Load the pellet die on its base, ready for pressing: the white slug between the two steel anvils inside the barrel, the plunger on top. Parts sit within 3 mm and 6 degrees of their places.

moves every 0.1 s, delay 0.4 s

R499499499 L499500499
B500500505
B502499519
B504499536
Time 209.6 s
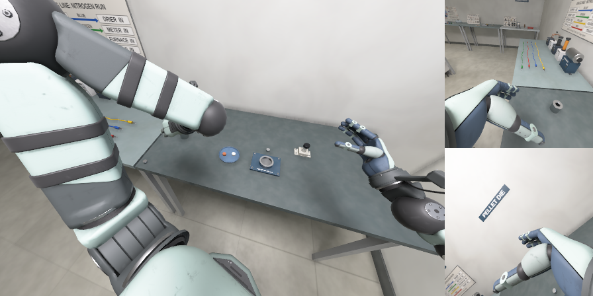C548 R576563320423483561563496578080t513490603i518589604m503590605r489590602e608538218 L461582350503568574597480515081t513510603i518411604m503411605r489410602e449507294

B505498551
L499500501 B506498560
B506498564
B506499561
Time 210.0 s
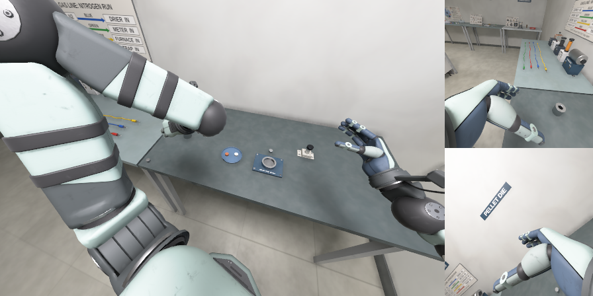C548 R576563320423483561563496578080t513490603i518589604m503590605r489590602e607538217 L461582350502568574597480515081t513510603i518411604m503411605r489410602e450507295

B505499554
B504499540
B502499522
hold
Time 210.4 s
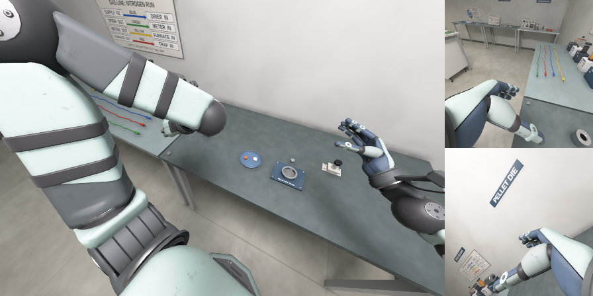C548 R576563320423483561563496578080t513490603i518589604m503590605r489590602e607538215 L461582350502568573597480515081t513510603i518411604m503411605r489410602e450507294

hold
hold
hold
R499500500
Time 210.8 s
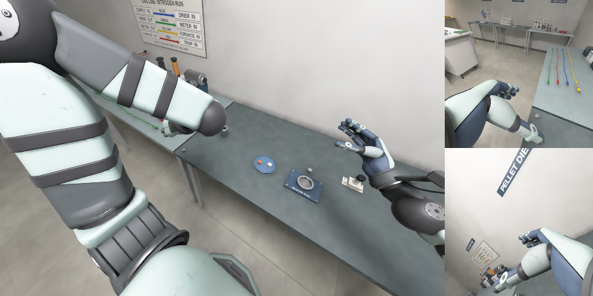C548 R576563319423483561563496578080t513490603i518589604m503590605r489590602e608538217 L461582350503568573597480515081t513510603i518411604m503411605r489410602e449507293

hold
hold
hold
hold
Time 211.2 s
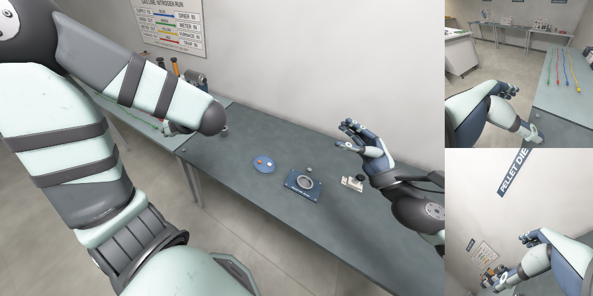C548 R577563320423483561563496578080t513490603i518589604m503590605r489590602e608538218 L461582350502568574597480515081t513510603i518411604m503411605r489410602e449507294

Rr500495501
Ri501500500m501500500r500472498
Ri502500500m502500500r501448478
Rr502454460
Rr500476459
Rr501494478
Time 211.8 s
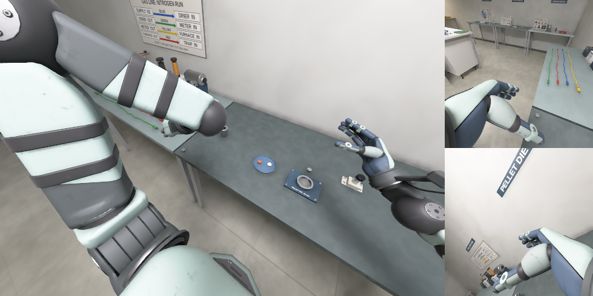C548 R576563320423483561563496578080t513490603i518589604m503590605r489589602e608538218 L461582350502568574597480515081t513510603i518411604m503411605r489410602e449507294

Rr501499493
Rr501500496
R502502500499500499500t500503501i500494501m500497500 L501502502t500497501i500503501m500503500r500503500
R506509501498500497500t500506501i500491501m500493500 L504507508t500494501i500506501m500507500r500507500e514500504
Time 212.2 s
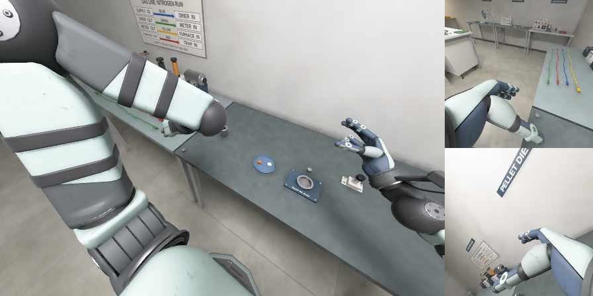C548 R576563320423483561563496578080t513490603i520589604m505590605r491534566e608538218 L461582350502568574597480515081t513510603i518411604m503411605r489410602e449507294

R510515503495500495500t500509501i500489501m500491500r500500499 L508514516499503501500t500491501i500509501m500509500r500509500e523500505
R514518504492501491500t500510500i500490500m500490500 L513519523499509502500t500495500i500505500m500505500r500505500e526503509
R514517504490501488500t500511500i500490500m500489500 L515522527498513503500t500496500i500504500m500505500r500505500e520508517
R511515504489501487500t500511500i500490500m500489500 L513521527498515504500t500496500m500502500
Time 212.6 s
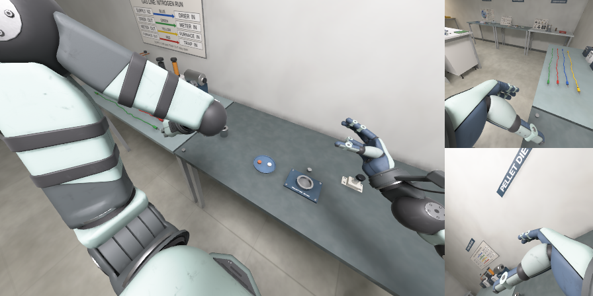C548 R577563320423484561563496578080t513490603i520587605m505589605r492534557e608538218 L462582351503568574597480515081t513510603i518412604m503411605r489411602e449507294

R509513504488502487500t500511500i500489500m500489500 L512520527498517505500t500482501i500509501m500506500
R509512503488502487500t500511500i500496500m500489500 L511519526497517505500t500499500i500501500m500502500
R509513503488501487500t500504500i500496500m500495500 L511518524497517504500
R510513503488501487500t500503500i500497500m500495500 L511517524497517504500t500507499m500499500
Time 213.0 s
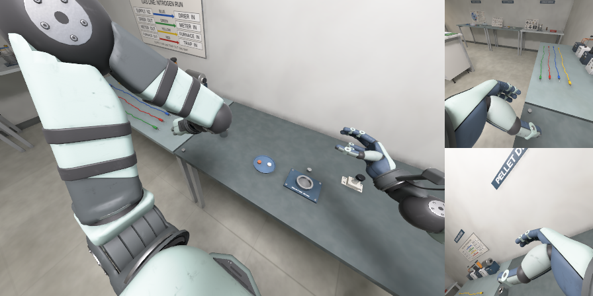C548 R582571322422500563563497578060t513502604i520573606m505577605r492534556e606536218 L467591360508569571599484504069t513502604i518420605m503420605r490419602e458508299

R510513503489501487500t500503500 L511517523498516504500
R510513503489501487500i500498500 L511517523498517504500
R509514504488502487500t501515497i500492498m500493498r500500498 L511516523497517504500
R510515504488502487500t500501500i500499500m501500500r499500500 L510516524497517505500
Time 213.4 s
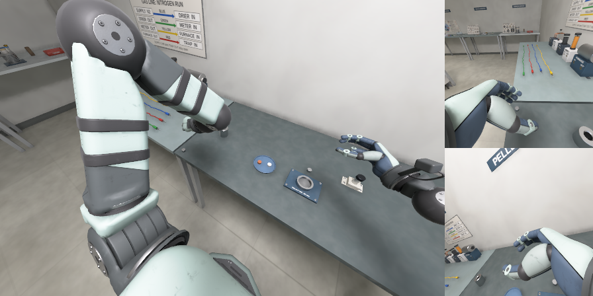C548 R588578323426526562564498577037t513514605i520564606m505564605r492534556e601528219 L473599372521574564597490480060t513496605i518424606m503423605r490421602e460514307

R511517504489501487500i500502500m500502500r500500501 L511517524498516505500
R513519505490501488500m500503501r500500501 L512518525498516504500
R514519505492501491500 L514519526497517504500
R512516503496501495500 L515521528497517505500
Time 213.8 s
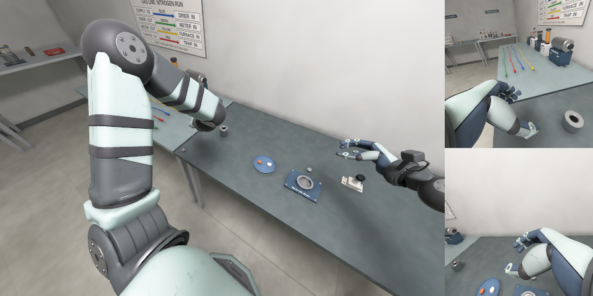C548 R593585325435550557566499575027t513519604i520559605m505560605r492534555e594523223 L478607382531578554590495456064t513499604i518422606m503423605r490421602e459519314

R509511501 L515524527498515504500
R504505500500500500500 L516525524499511503500
L514523520499507502500
L511517512
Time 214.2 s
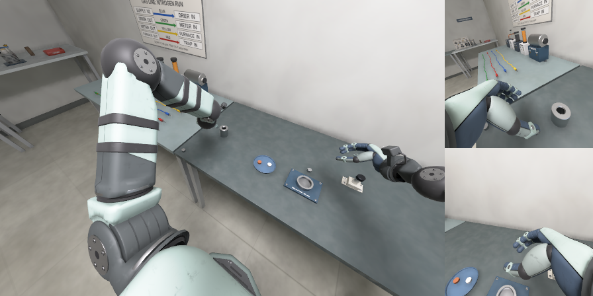C548 R599594327446568549567499574031t513518604i520561605m505561605r492534556e589522230 L484616393537583542576498435064t513499604i518422606m503423605r490421602e458526321

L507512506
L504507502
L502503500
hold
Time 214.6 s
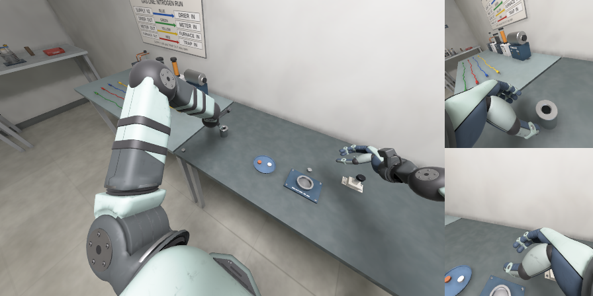C548 R601597328447570548567499574031t513517605i520561605m505561605r492534556e590524232 L491627404539586533564500423064t513499604i518422606m503423605r490421602e462537328

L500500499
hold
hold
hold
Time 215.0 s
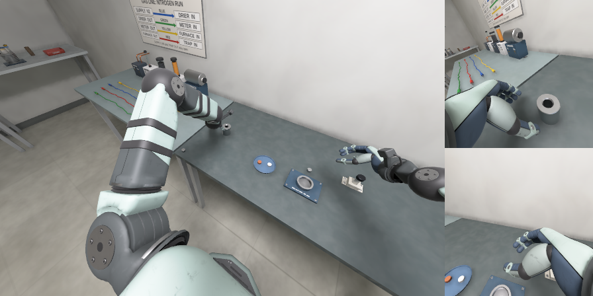C548 R601597328447570548567499574031t513517605i520561605m505561605r492534556e590524232 L493631406540586533564500423064t513499604i518422606m503423605r490421602e465540330

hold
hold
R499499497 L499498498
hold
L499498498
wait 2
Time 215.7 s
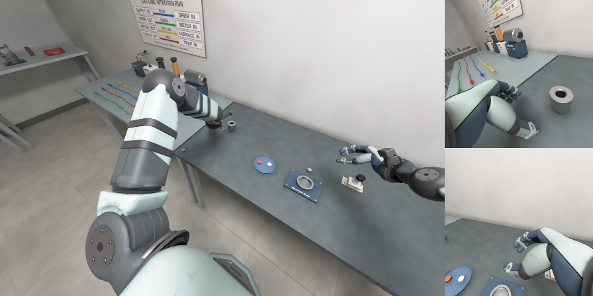C548 R601597328447570548567499574031t513517605i520561605m505561605r492534556e590524232 L493631406540586533564500423064t513499604i518422606m503423605r490421602e465541330

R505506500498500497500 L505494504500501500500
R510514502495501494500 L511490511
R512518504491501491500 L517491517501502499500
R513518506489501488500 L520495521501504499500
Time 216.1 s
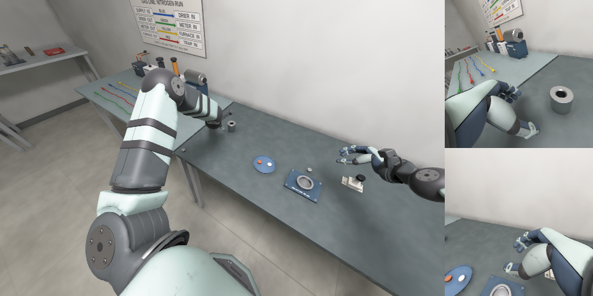C548 R601597327447570548567499574031t513517605i520561605m505561605r492534556e590523232 L493631406540586533564500423064t513499604i518422606m503423605r490421602e465540330

R512518505488501486500 L517501517
R510516505488501486500 L510507510501502499500
R509515504487502486500 L506506504501501499500
R510515503488502486500 L503504501
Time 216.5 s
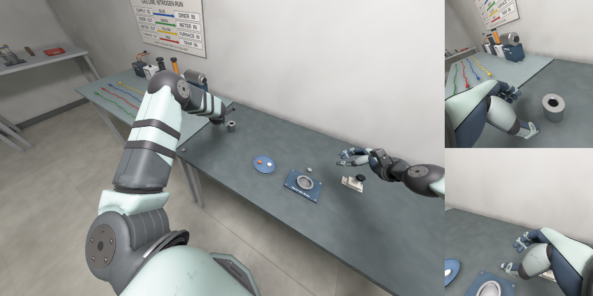C548 R605603329455579542568500574031t513517605i520561605m505561605r492534556e588525236 L498628412541585532562500421064t513499604i518422606m503423605r490421602e467542330

R510516504488501486500
R511518504487501486500 L500500499
R513520505488502486500
R514521506489502487500 L500499499
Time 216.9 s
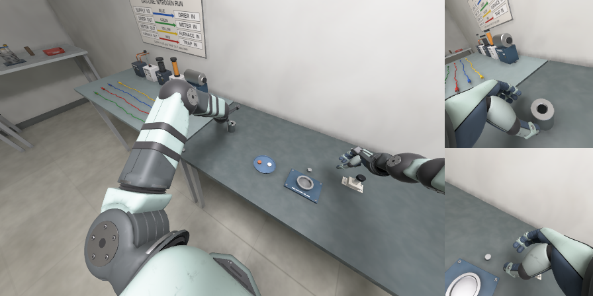C548 R611611331474593526569499572031t513517605i520561605m505561605r492534556e580526246 L503630417543585531559500420064t513499604i518422606m503423605r490421602e471547331

R513518504493501492500
R511515502497500497500
R507508499
hold
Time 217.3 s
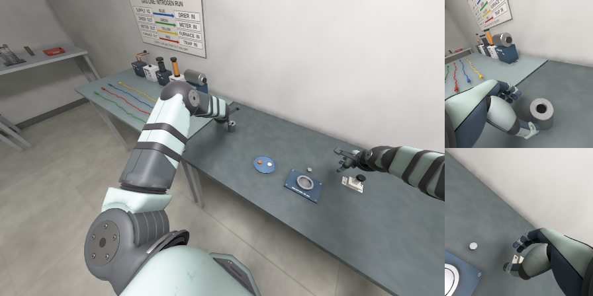C548 R617619333495600508571498571031t513517605i520561605m505561605r492534556e572532257 L503631417543585531559500420064t513499604i518422606m503423605r490421602e472548332

hold
R499499499
L500500499
L505506502
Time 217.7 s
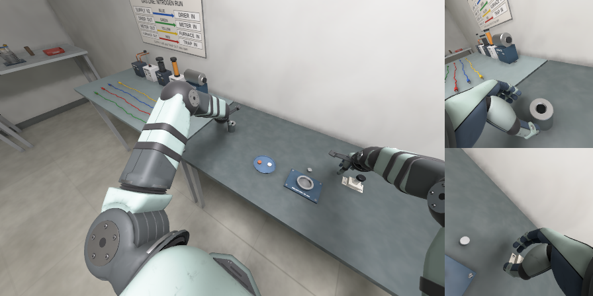C548 R621625334499600503571498571031t513517605i520561605m505561605r492534556e571539262 L503631417543585532560500420064t513499604i518422606m503423605r490421602e472548331

L510511504
L512516506
L513517507t500498500i500501500m500502500r500502500
L511515505t500494500i500504500m500505500r500505500
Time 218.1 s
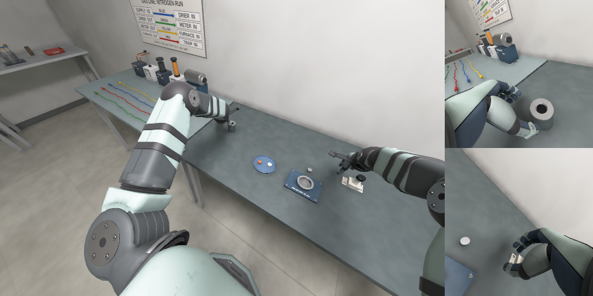C548 R621624334500600503571498571031t513517605i520561605m505561605r492534556e572540262 L504632417543585532560500420064t513499604i518422606m503423605r490421602e472548332

L508512503m500505500r500505500
L504506501t500495500i500504500m500505500r500505500
Lt500495500i500504500m500505500r500505500
Lt500495500i500504500m500505500r500505500
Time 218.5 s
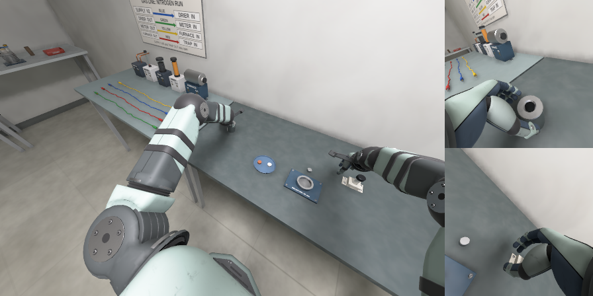C548 R621625334499600503571498571031t513517605i520561605m505561605r492534556e572540262 L509639421543585531559500420062t513498604i518423606m503424605r490423602e477556333

Lt500495500i500504500m500505500r500505500
Lt500501500i500504500m500505500r500505500
Li500505500m500500499r500505500
Li500505500m500499500r500505500
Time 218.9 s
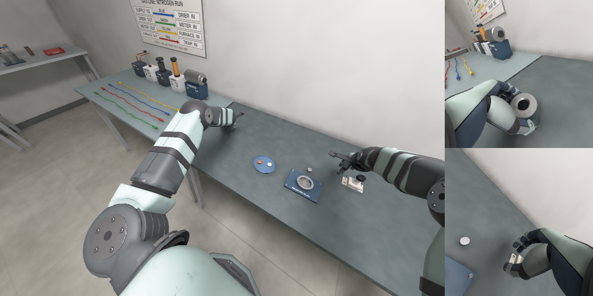C548 R621625334499600503571498571031t513517605i520561605m505561605r492534556e572539262 L510642422543585531559500420050t513492604i518428606m503430605r490429602e480561333

Lt500492500i500503500m500502500
Lt501476497i500510499m500507499
Lt503464491i499517497m500511498
L500497498t503463489i499520495m500512497
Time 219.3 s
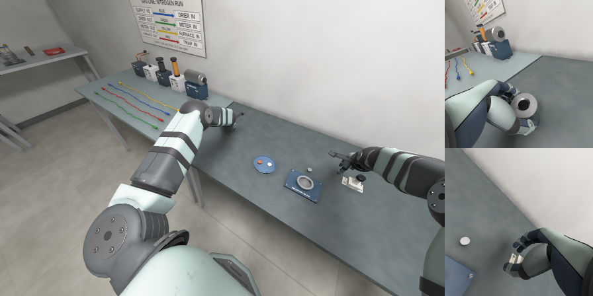C548 R621625334499600503571498571031t513517605i520561605m505561605r492534556e572539262 L510642422543585532560500420047t513493604i518433606m503432605r490436602e480561333

L499491498t503463488i499523495m501514497
L501483496i499523494r500502500
L507473489m501515496
L515469479
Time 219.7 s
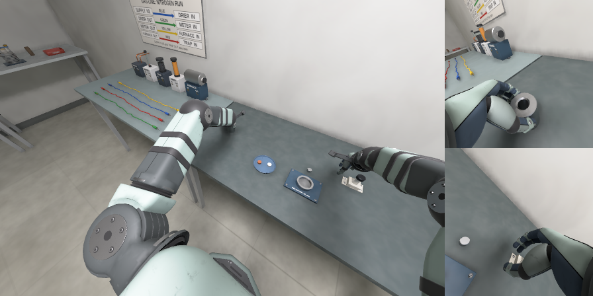C548 R621625334499600503571498571031t513517605i520561605m505561605r492534556e571539262 L510642421543585531559500420043t513488605i518433606m503433605r490438602e480561333

L522472470500503500500t505464488r500505499
R501499497 L526478465500507500500
L526485464500509500500
L528489463500510501500
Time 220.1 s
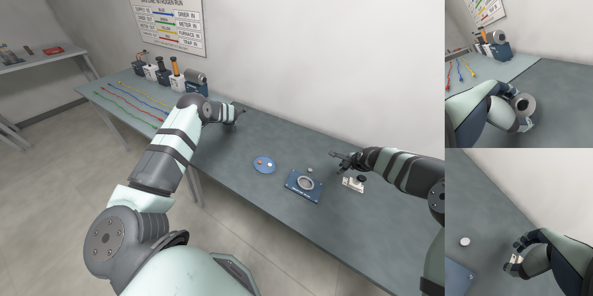C548 R621625334500600503571498571031t513517605i520561605m505561605r492534556e572539261 L512635418543585531560500420042t511488605i517433606m503433606r490439602e479556331

L529491463500511501500
L529492462500512500500
L528493462500512500500
L528494462500513501500
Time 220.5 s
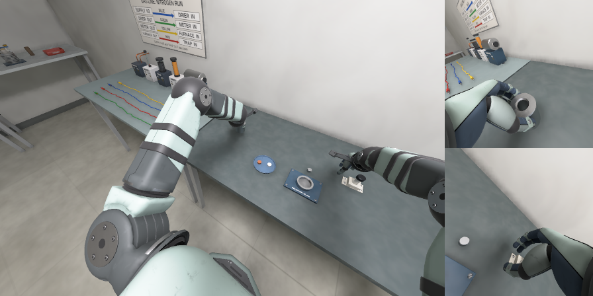C548 R621624334499600503571498571031t513517605i520561605m505561605r492534556e571539262 L524628404546585527551500414042t512488605i517433605m502433606r489441602e480544327

L529495462500513501500
L528495463500513501500
L528496462500513500500
L528496463500513500500
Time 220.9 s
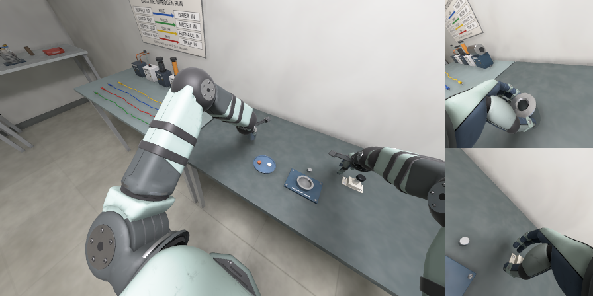C548 R621625334499600503571498571031t513517605i520561605m505561605r492534556e571539262 L536626388549585518535500406042t512488605i517433605m502433606r489441602e483538323

L528497463500513501500
L528497463500513500500
L528497463500512500500
L528498463500511500500
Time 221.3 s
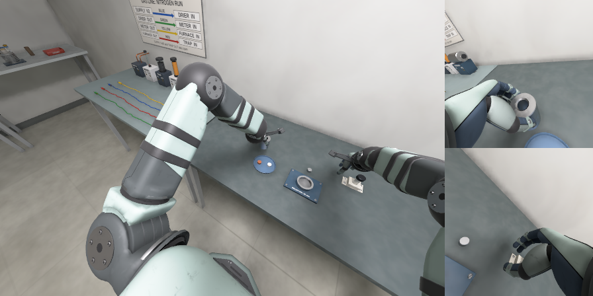C548 R621625334499600503571498571031t513517605i520561605m505561605r492534556e571539262 L549625372550586508516500401042t512488605i517433605m502434606r489441602e487534318

L528499462500510501500
L528499463500509501500
L528500463500506500500
L527501463499503500500
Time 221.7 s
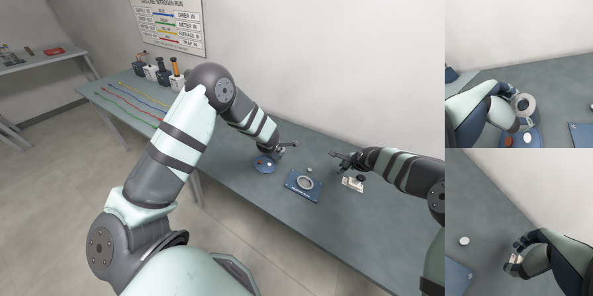C548 R621625334499600503571498571031t513517605i520561605m505561605r492534556e571539262 L562625356550586499497500400042t513488605i517433605m502434606r489441602e492532314

L524502466
L521503471500501499500
L514505479r500501500
L509505486e510513499
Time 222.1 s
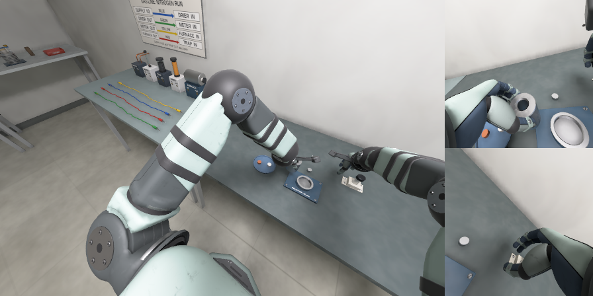C548 R621625334499600503571498571031t513517605i520561605m505561605r492534556e571539262 L575627341549587493485500401042t513488605i517433605m502434606r489441602e500533308

L503504493e504512506
L500501498e501509507
L498499500e500506506
L498498499
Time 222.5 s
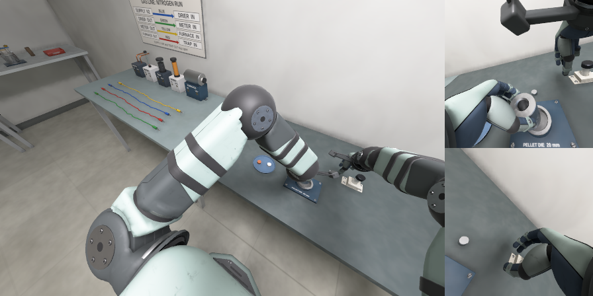C548 R621625334499600503571498571031t513517605i520561605m505561605r492534556e571539262 L583629330549587492484500401042t513488605i517433605m502434606r489441602e508536302

hold
hold
hold
hold
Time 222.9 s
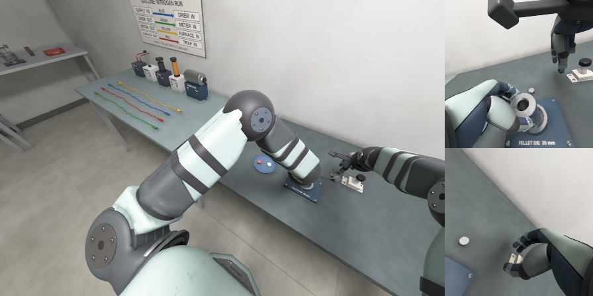C548 R621625334499600503571498571031t513517605i520561605m505561605r492534556e571539262 L584631329549587492484500401042t513488605i517433605m502434606r489441602e509540304

L497498500
hold
hold
hold
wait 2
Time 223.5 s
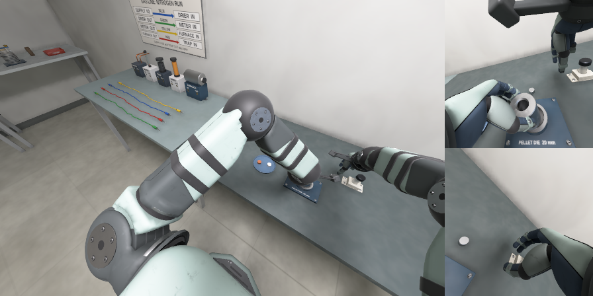C548 R621625334499600503571498571031t513517605i520561605m505561605r492534556e571539262 L584631329549587492484500401042t513488605i517433605m502434606r489441602e509540304

hold
L502499500
L505501501
L504502501
L502501501t503463487
L500502500
L498503499
L498504499
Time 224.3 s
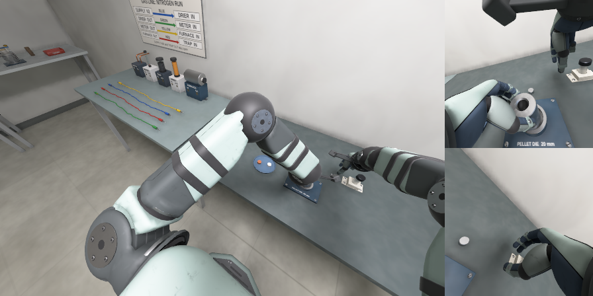C548 R621624334499600503571498571031t513517605i520561605m505561605r492534556e571539262 L585632329549587492484500401042t513488605i517433605m502434606r489441602e510541304

L499504499
L498505499
L498503499
L498500499
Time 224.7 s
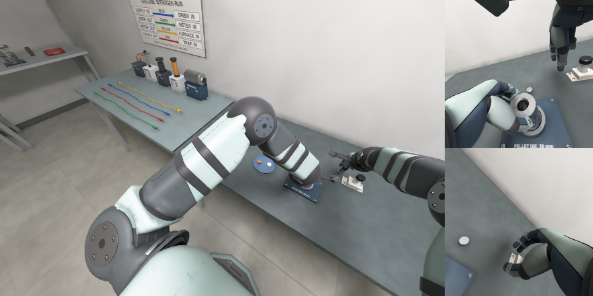C548 R621625334499600503571498571031t513517605i520561605m505561605r492534556e571539262 L586634330549587492484500401042t512488605i517433605m502434606r489441602e511543304

hold
hold
L498501499t501480496i500512498m501508498r500501500
Lt499500500i500501500m500501500r500500501e499506505
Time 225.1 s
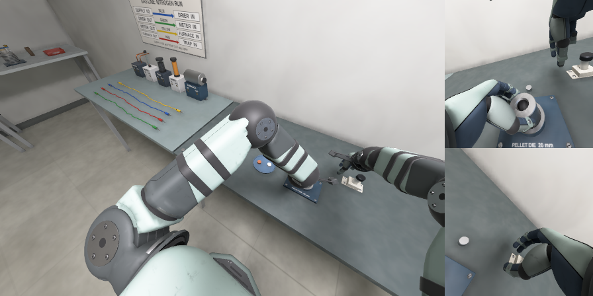C548 R621625334499600503571498571031t513517605i520561605m505561605r492534556e571539262 L586637330549587492484500401042t512488605i517433605m502433606r489441602e512545305

Lt499500500i500499500m500499500r500499500
Lt499500500
Lt499500500m500499500r500498499
Li500499500m500499500r500498500
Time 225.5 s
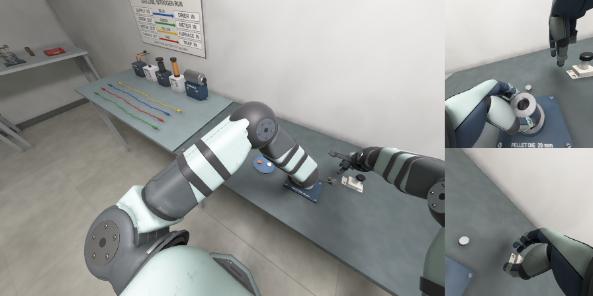C548 R621625334499600503571498571031t513517605i520561605m505561605r492534556e571539262 L587637330549587492484500401043t513489605i518433605m503433605r489441602e512545305

Lt500504499i499496500m500495500r500494500
R498499500 L498499500t500508500i499491500m500493500r500488500
R492501504500499500500 L495493501t500509500i500490500m501491500r500486500e495499507
R484503509500498500500 L490486503501501501500r501489500e490492508
R475508515500495500500 L481481509502503505500t500502500i501498500e484484507
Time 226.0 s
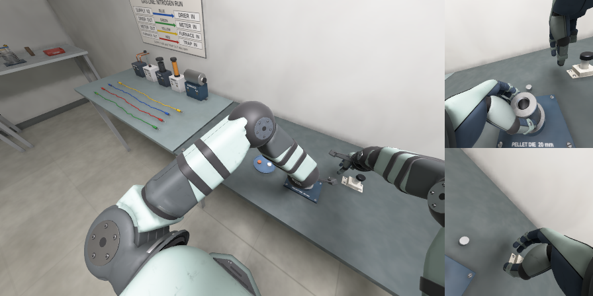C548 R621624334499600503571498571031t513517605i520561605m505561605r492534556e571539262 L586637330549587492484500401049t512491604i518429605m503430606r489437602e512546306

R469514519500493499500 L473479515503505508500i500501500m500500499e480479506
R470519519500493499500e495520511 L468482521504507511500i500503500r500499500
R475522516500493500500e500522510 L466487526505509514500m500501500
R486521509500495500500 L467492528506509515500
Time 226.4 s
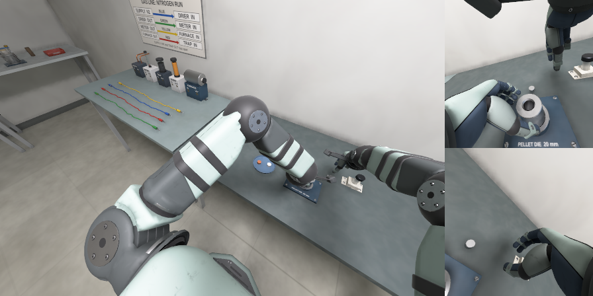C548 R616626337499600503569498572031t513517605i520561605m505561605r492534556e570540263 L583634331548588492483500401066t512500605i517420606m503422606r489424602e509544308

R493517504 L468495528506509515500
R498510500501499500500 L467496528506509515500
R499505498 L466496530505508514500
R500502498 L466496529504507511500
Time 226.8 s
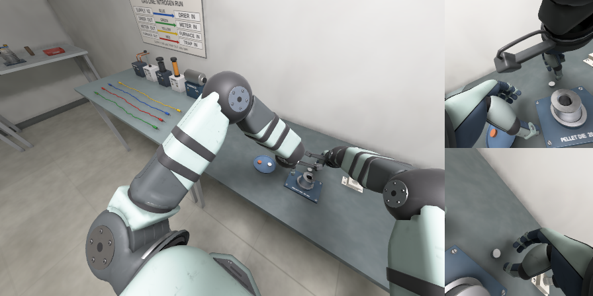C548 R606635345499600503561498579031t513517605i520561605m505561605r492534556e568547268 L570628341530595494472503404065t512500605i518422606m503422605r490422602e500535310

R499501499 L469495526503505508500
L476495519502503505500
L484496512
L491497505
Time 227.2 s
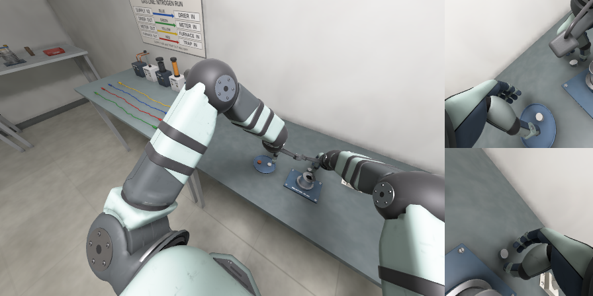C548 R604639346499600503560498580031t513517605i520561605m505561605r492534556e567551269 L554626354509600499459503409065t512500605i518422606m503423605r490422602e493530312

hold
L500499499
hold
hold
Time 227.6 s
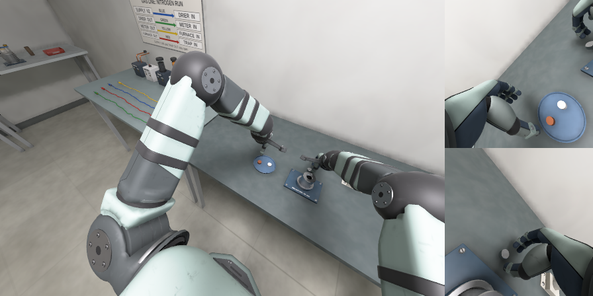C548 R604639346499600503560498580031t513517605i520561605m505561605r492534556e568552269 L545625362503600501455502411065t512500605i518422606m503423605r490422602e487528314

hold
L500499498
L501499498
hold
hold
